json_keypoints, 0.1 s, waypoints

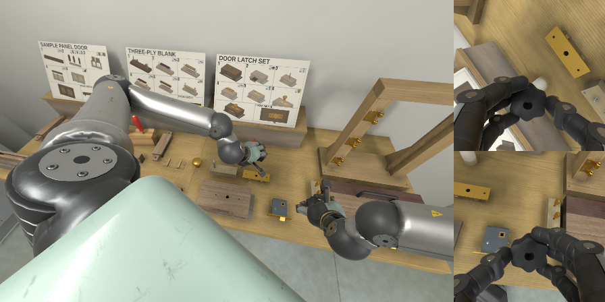R 481 -38 1041, 57 27 -77, 61 -77 18, 37, tips 0 -28 144, 23 11 146, 0 27 146, -23 14 147. L 521 221 1036, 63 -1 -78, -73 34 -60, 36, tips 0 26 144, 23 -10 146, 0 -28 146, -23 -17 146. Base. Head 40 52. Camera 132 26 1620, 46 41 -79, 64 -77 -2
{"right": {"points": [412.6, -70.0, 1133.5, 463.9, -15.6, 1035.4, 498.7, -59.8, 1045.7], "thumb": [0.0, -28.2, 144.5], "index": [23.0, 11.2, 145.9], "middle": [0.0, 26.7, 146.2], "ring": [-23.0, 13.5, 146.6]}, "left": {"points": [445.8, 222.7, 1129.4, 500.9, 230.4, 1019.5, 541.8, 211.5, 1053.0], "thumb": [0.0, 26.0, 144.2], "index": [23.0, -10.0, 146.0], "middle": [0.0, -27.9, 146.1], "ring": [-23.0, -17.2, 146.4]}, "base": [0.0, 0.0, 0.000], "head": [0.698, 0.906]}

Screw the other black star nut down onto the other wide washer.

{"right": {"points": [405.6, -72.5, 1136.4, 462.0, -23.9, 1040.0, 487.5, -56.8, 1047.6], "thumb": [0.0, -12.7, 140.3], "index": [23.0, 4.9, 143.7], "middle": [0.0, 16.6, 144.3], "ring": [-23.0, 4.3, 143.4]}, "left": {"points": [440.0, 219.6, 1135.9, 500.7, 224.3, 1030.3, 530.8, 210.0, 1055.2], "thumb": [0.0, 3.0, 135.2], "index": [23.0, -7.7, 145.4], "middle": [0.0, -12.3, 141.4], "ring": [-23.0, 1.8, 138.4]}, "base": [-17.4, 57.4, 0.065], "head": [0.693, 0.906]}
